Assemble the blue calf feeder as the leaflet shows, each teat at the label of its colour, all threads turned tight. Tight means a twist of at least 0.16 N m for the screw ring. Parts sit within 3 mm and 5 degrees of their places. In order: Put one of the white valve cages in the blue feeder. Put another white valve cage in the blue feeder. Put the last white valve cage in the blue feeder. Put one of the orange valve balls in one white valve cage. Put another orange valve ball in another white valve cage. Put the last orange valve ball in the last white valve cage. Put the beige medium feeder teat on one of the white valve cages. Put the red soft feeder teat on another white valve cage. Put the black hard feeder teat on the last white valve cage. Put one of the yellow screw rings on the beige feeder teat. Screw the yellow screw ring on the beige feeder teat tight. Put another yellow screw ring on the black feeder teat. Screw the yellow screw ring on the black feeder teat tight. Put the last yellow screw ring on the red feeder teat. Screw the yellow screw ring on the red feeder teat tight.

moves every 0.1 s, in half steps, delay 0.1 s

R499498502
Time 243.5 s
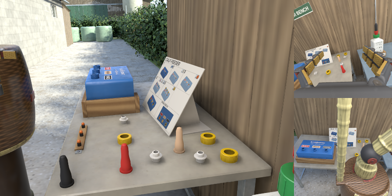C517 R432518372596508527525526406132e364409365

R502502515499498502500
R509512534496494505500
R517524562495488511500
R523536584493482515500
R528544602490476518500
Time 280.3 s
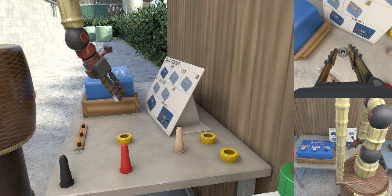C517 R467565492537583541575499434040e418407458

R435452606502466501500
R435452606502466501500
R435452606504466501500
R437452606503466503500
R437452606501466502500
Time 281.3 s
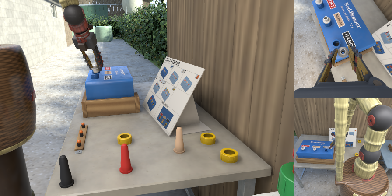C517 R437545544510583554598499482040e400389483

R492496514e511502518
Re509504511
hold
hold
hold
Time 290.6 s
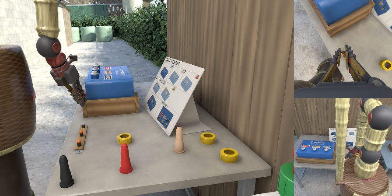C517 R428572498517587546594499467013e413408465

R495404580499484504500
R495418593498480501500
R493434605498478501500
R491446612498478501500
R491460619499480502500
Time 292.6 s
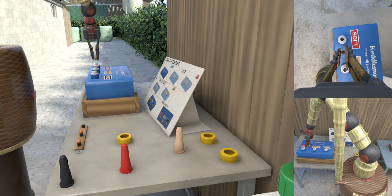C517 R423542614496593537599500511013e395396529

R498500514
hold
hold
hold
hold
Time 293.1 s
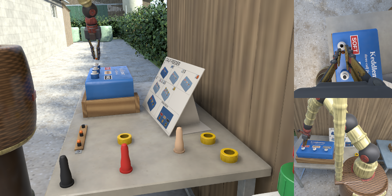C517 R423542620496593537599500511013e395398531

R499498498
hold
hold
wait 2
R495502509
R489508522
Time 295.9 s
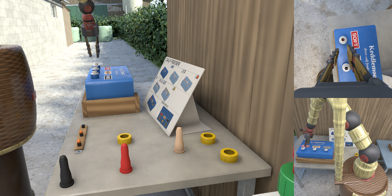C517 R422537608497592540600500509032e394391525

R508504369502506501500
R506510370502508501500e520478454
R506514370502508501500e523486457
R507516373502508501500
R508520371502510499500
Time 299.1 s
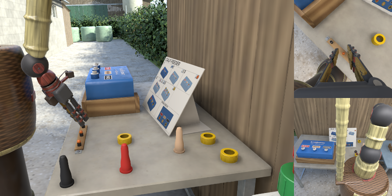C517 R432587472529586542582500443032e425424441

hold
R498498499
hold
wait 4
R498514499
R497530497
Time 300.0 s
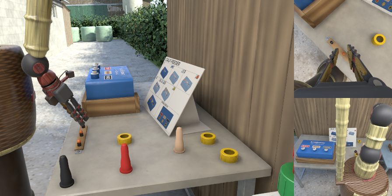C517 R432587473529586542582500443032e425424442

R497542497
R501542496
R499534498
R496520499
R498506499
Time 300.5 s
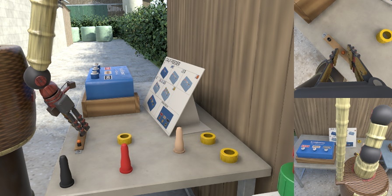C517 R432597472529586543582501443032e428435441

R498500499
hold
R498498499500500500477
hold
hold
hold
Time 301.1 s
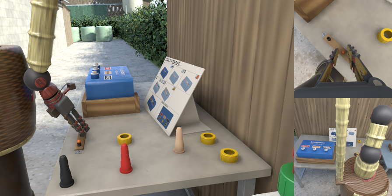C517 R432598472529586542582500443032e429436441

hold
hold
hold
hold
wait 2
R498478501
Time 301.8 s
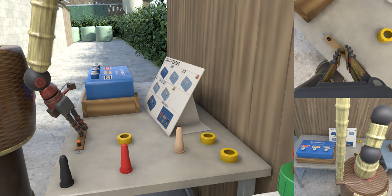C517 R432598472529586542582500443013e429436441

R499456504498498499500
R499434510498494499500
R496420520498492501500
R495408536497486503500
R497404551498482501500
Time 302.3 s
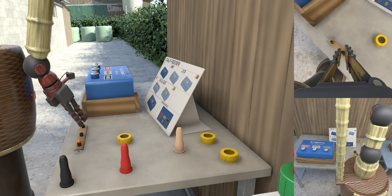C517 R431586474528586542584499445013e425423444

R497410566499476502500
R494420575499474502500
R494428584499472504500
R494436590499472502500
R494444594499470502500
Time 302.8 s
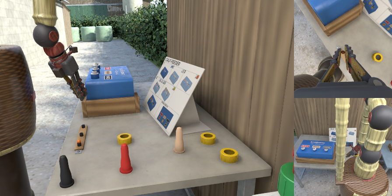C517 R431564491518588543593499463013e415399461

R493450598498470501500
R495456601498472501500
R495460605499474502500
R494464605499476502500
R493466605498478501500
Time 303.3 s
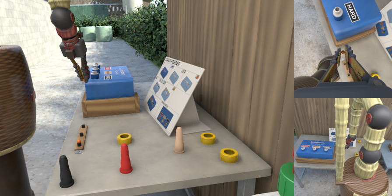C517 R430552518507590544599499487013e408388478

R493468605498478501500
R495470605498478499500
R496472603500480500500
R494472603500484500500
R494472603498484501500
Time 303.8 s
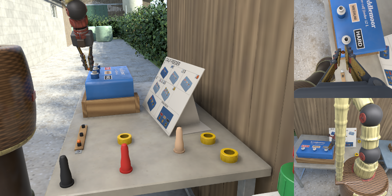C517 R429545546498591541600499506013e405383494

R493474605498484499500
R495480605498486499500
R494486603498488499500
R496494591498490499500
R497502572500492500500
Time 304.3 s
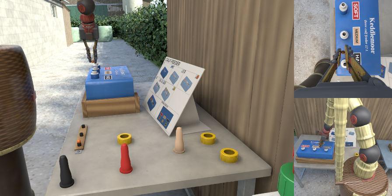C517 R429540574493592537598500519013e402383509

R497510543500494500500
R498512520
hold
hold
hold
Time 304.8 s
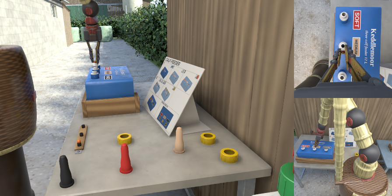C517 R428542586491593536597500523013e402388516

hold
hold
R497498495
hold
hold
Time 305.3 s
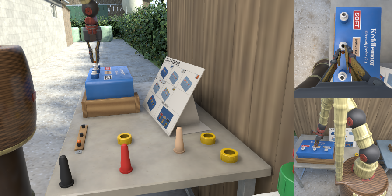C517 R428542585491593536597500523013e402388516

hold
hold
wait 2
R495502509
R493510523
R491518531
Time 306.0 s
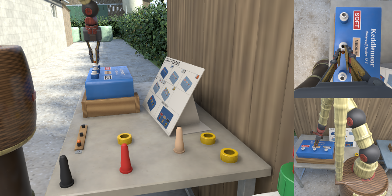C517 R428543587491593536597500523013e402389516

R493522529
R495518517
R497510503502500501511
hold
hold
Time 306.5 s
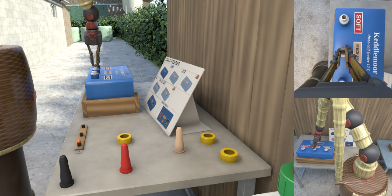C517 R427548592491593536597500524013e402394521

R499496496501500498500
hold
hold
hold
hold
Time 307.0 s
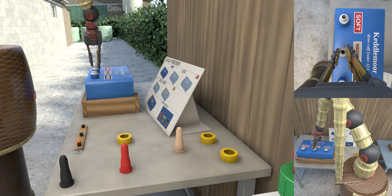C517 R427548592492593536597500524024e402394521

R499478489500500500508
R500458479502502501500
R501450448504506501500
R504460411504510501500
R506478383504512501500
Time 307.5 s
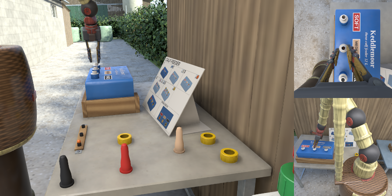C517 R427541585492592538598500521031e401388516

R508496371504514501500e521476446
R508514364502516501500
R509524367502518501500
R509530367502520501500
R509532367502522499500
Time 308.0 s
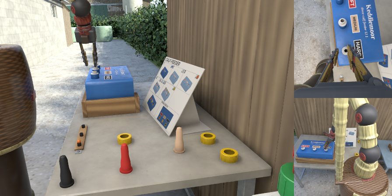C517 R430543552497591542600500506032e404381499

R507534366502522499500
R506534368502524499500
R508534369502528501500
R510536369502530501500
R510536369502532499500e536534423
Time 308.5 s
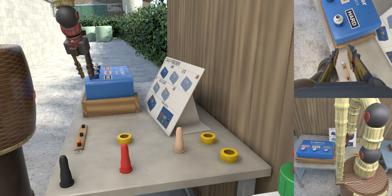C517 R432552517507589545599500484032e410387480

R510536369502534499500
R510538369501536498500
R512538370501538498500
R512542372501542496500
R511548374501544496500
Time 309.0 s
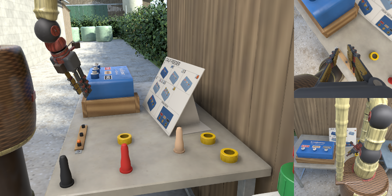C517 R434563484522588543589501454032e418397456

R510556376501542498500
R511564382501540498500
R511568403501534498500
R507566429501528498500
R504556459499518498500
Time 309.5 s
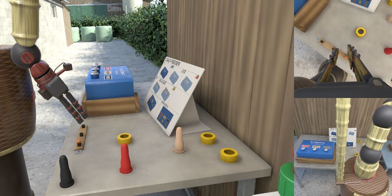C517 R437579455537586536568501427032e421414428

R501542482
R502520494
R500504500
hold
R498498501
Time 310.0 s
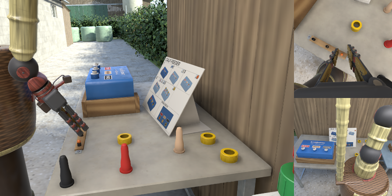C517 R437587451540586533564500423032e422424422

hold
hold
R499498502
R499498504
hold
R498496501500502500500
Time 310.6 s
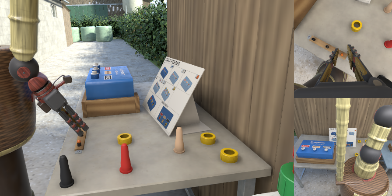C517 R437587451540586533564500423032e423425423

hold
hold
hold
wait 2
R496514501
R491530502
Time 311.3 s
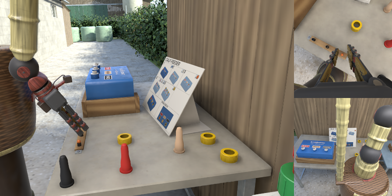C517 R437587451540586533564500423032e423424423

R487542502
R489542501
R491534502
R496520501
R498506499
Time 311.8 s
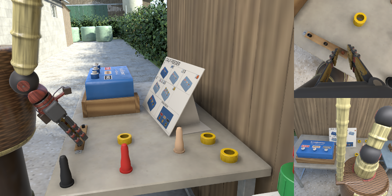C517 R435597451540586533564500423032e425435422

hold
hold
R498498501500500500477
hold
hold
hold
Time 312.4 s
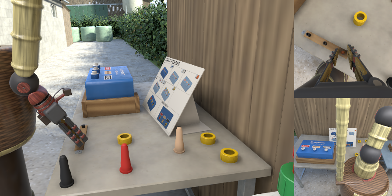C517 R435598451540586533564500423031e425437422

hold
hold
hold
hold
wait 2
R497482511500496500500
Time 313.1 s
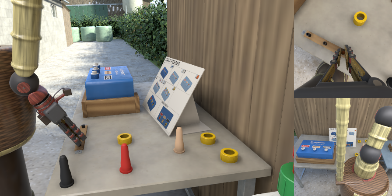C517 R435598451540586533564500423013e425436422

R497468524499490502500
R495454544498482501500
R495448565498476501500
R492444581498470501500
R492442588499468502500
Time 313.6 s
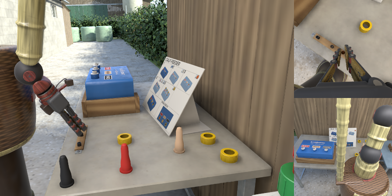C517 R435590460535587535572500430013e425427432

R491442591499466502500
R493444592499466504500
R493444594497466503500
R493444594498468501500
R491446593499470502500
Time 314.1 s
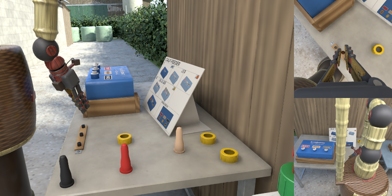C517 R434576484522589540589499454013e422410456

R493448592499470502500
R495448593499472502500
R495448593498474501500
R495448593498476501500
R493448592498476501500
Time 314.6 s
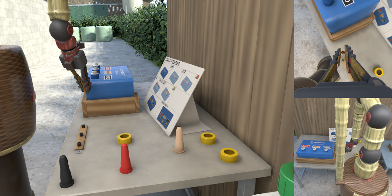C517 R432562509511590541597499477013e414396475

R493448592498476501500
R495448593498478501500
R494450594498480501500
R493452592498482501500
R494458582498484501500
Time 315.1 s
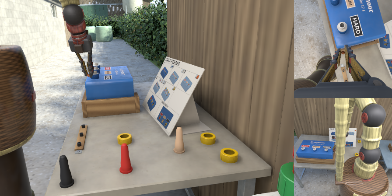C517 R431550534502592539600499497013e407385490

R496466568499488502500
R496478549499492502500
R498486533500494500500
R498492514
hold
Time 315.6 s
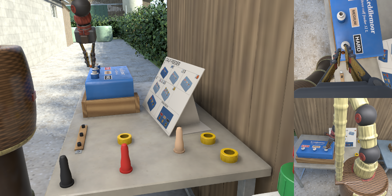C517 R431543551497593537600500507013e405381498

R497498497502500501500
R499498498
hold
hold
hold
